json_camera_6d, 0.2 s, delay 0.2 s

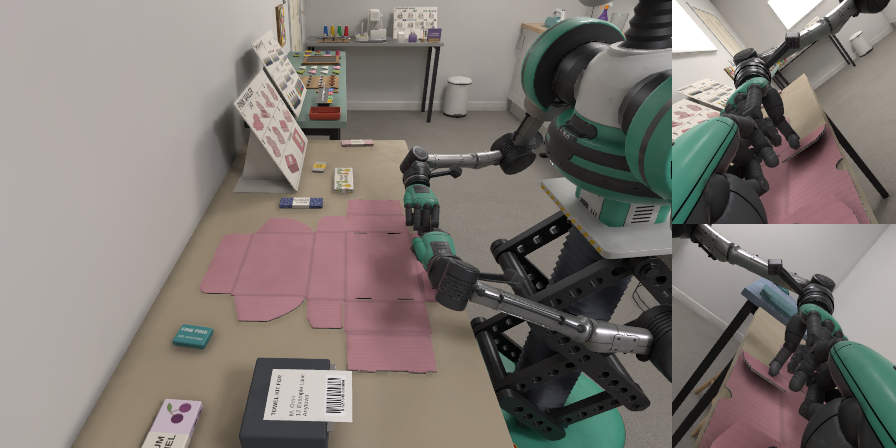R 210 39 897, 0 100 2, -2 2 -100, 32, tips 14 13 113, 16 77 108, 6 44 74, -10 40 66, -21 40 59. L 207 84 832, 1 43 90, -1 90 -43, 33, tips 14 -12 114, 16 -77 108, 6 -44 74, -10 -40 66, -21 -39 59. Base. Camera 560, 0 -84 -55
{"right": {"position": [0.210, 0.039, 0.897], "rotation": [1.000, 0.000, -0.020, -0.020, 0.023, -1.000], "gripper": 0.032, "thumb": [0.014, 0.013, 0.113], "index": [0.016, 0.077, 0.108], "middle": [0.006, 0.044, 0.074], "ring": [-0.010, 0.040, 0.066], "little": [-0.021, 0.040, 0.059]}, "left": {"position": [0.207, 0.084, 0.832], "rotation": [1.000, 0.006, -0.018, -0.013, 0.904, -0.428], "gripper": 0.033, "thumb": [0.014, -0.012, 0.114], "index": [0.016, -0.077, 0.108], "middle": [0.006, -0.044, 0.074], "ring": [-0.010, -0.040, 0.066], "little": [-0.021, -0.039, 0.059]}, "base": [0.000, 0.000, 0.000]}

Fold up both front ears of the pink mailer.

{"right": {"position": [0.209, -0.012, 0.872], "rotation": [1.000, 0.001, -0.019, -0.019, 0.230, -0.973], "gripper": 0.033, "thumb": [0.015, 0.012, 0.112], "index": [0.016, 0.077, 0.108], "middle": [0.006, 0.043, 0.074], "ring": [-0.010, 0.040, 0.066], "little": [-0.022, 0.039, 0.059]}, "left": {"position": [0.206, 0.039, 0.796], "rotation": [1.000, 0.005, -0.018, -0.015, 0.794, -0.607], "gripper": 0.034, "thumb": [0.014, -0.011, 0.114], "index": [0.017, -0.077, 0.108], "middle": [0.006, -0.043, 0.074], "ring": [-0.010, -0.040, 0.065], "little": [-0.022, -0.039, 0.059]}, "base": [0.000, 0.000, 0.000]}
